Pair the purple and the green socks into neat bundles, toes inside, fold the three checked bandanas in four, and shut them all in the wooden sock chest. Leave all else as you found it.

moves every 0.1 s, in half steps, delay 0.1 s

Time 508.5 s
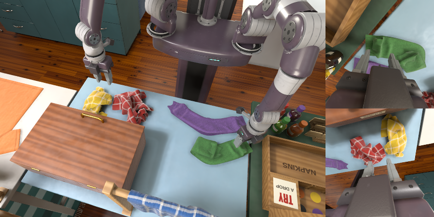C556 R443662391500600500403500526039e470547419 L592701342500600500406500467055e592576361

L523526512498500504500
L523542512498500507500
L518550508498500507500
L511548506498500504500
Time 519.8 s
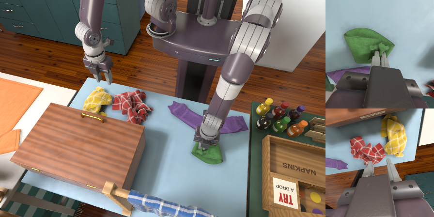C556 R443662391500600500403500526039e470547419 L549708340500600500402500521021e560585361

L475496508
L477496507
L485498505
hold
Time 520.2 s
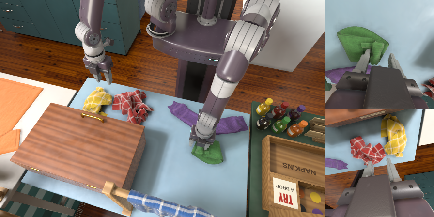C556 R443663391500600500403500526039e470547419 L544708341501600500402501521055e556585363

hold
hold
hold
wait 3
L497498503
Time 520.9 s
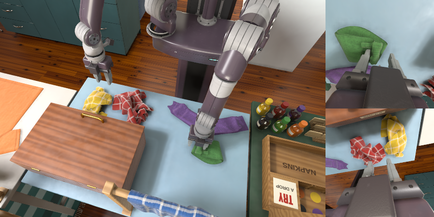C556 R443662391500600500403500526039e470547419 L544708341500600500402500521055e556585363

L490498504
L480498507
L471500509
L464500510498502501500
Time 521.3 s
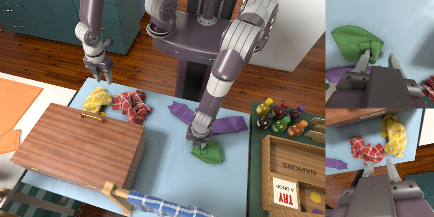C556 R443662391500600500403500526039e470547419 L540708342501600500402501521055e554585364

L462500512
L464502510501504502500
L465502509501504502500
L474502507500504500500
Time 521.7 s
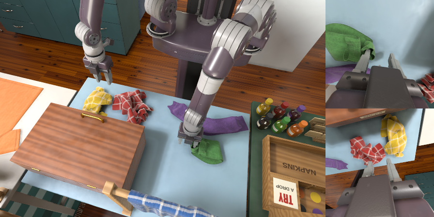C556 R443663391500600500403500526039e470547419 L532709344500600500403500524055e550587366

L485500505
hold
hold
hold
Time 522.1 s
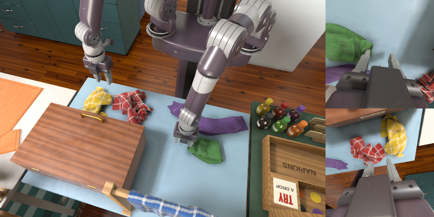C556 R443662391500600500403500526039e470547419 L529709344500600500403500525055e547588368

L501498502
hold
hold
L503488500
L504476502
